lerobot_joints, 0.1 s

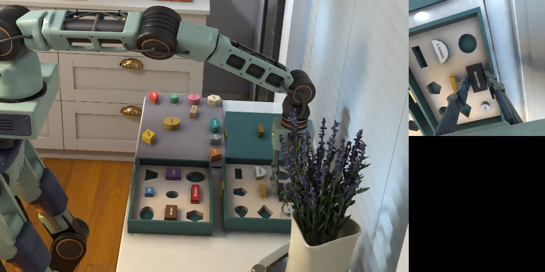R joints 15 77 30 45 -32 64 -83, 708 -46 48, 1 0 -100, 100 2 1, 40. Torso joints 392. Base. Camera 466 -1461 1015, 2 86 -51, 100 1 5
{"j1.pos": 14.8, "j2.pos": 77.4, "j3.pos": 29.8, "j4.pos": 44.6, "j5.pos": -32.4, "j6.pos": 63.6, "j7.pos": -83.0, "grip.pos": 29, "t1.pos": 391.7, "forward.pos": 0.0, "left.pos": 0.0, "turn_left.pos": 0.0}

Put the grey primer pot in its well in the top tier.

{"j1.pos": 15.0, "j2.pos": 75.2, "j3.pos": 29.9, "j4.pos": 46.0, "j5.pos": -32.0, "j6.pos": 64.5, "j7.pos": -82.6, "grip.pos": 35, "t1.pos": 391.7, "forward.pos": 0.0, "left.pos": 0.0, "turn_left.pos": 0.0}
